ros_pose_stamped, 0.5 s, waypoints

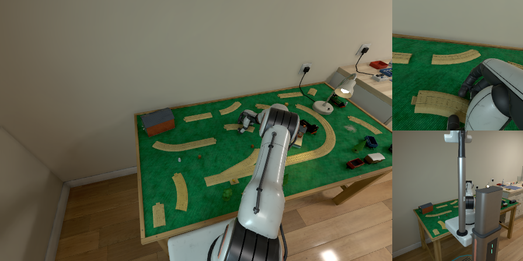R 760 -369 744, 16 37 -91, 92 -39 1, 27, tips 24 32 155, 24 98 157, 9 62 92, -14 58 82, -31 58 75. Base. Head -16 47. Camera 19 133 1617, 66 -18 -73, -27 -96 0
pose: {position: {x: 0.7598, y: -0.3690, z: 0.7439}, orientation: {x: -0.815, y: -0.541, z: -0.174, w: 0.112}}
gripper: {position: 0.0269}
thumb: {thumb_x: 0.0244, thumb_y: 0.0320, thumb_z: 0.1548}
index: {index_x: 0.0238, index_y: 0.0982, index_z: 0.1566}
middle: {middle_x: 0.0092, middle_y: 0.0620, middle_z: 0.0922}
ring: {ring_x: -0.0142, ring_y: 0.0585, ring_z: 0.0822}
little: {little_x: -0.0306, little_y: 0.0585, little_z: 0.0745}
base: {forward: 0.0000, left: 0.0000, turn_left: 0.000}
head: {pan: -0.275, tilt: 0.817}

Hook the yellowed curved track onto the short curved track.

pose: {position: {x: 0.7599, y: -0.3461, z: 0.7427}, orientation: {x: -0.815, y: -0.542, z: -0.174, w: 0.113}}
gripper: {position: 0.0124}
thumb: {thumb_x: 0.0245, thumb_y: 0.0422, thumb_z: 0.1519}
index: {index_x: 0.0257, index_y: 0.0876, index_z: 0.1533}
middle: {middle_x: 0.0092, middle_y: 0.0630, middle_z: 0.0892}
ring: {ring_x: -0.0142, ring_y: 0.0605, ring_z: 0.0802}
little: {little_x: -0.0306, little_y: 0.0595, little_z: 0.0725}
base: {forward: 0.0000, left: 0.0000, turn_left: 0.001}
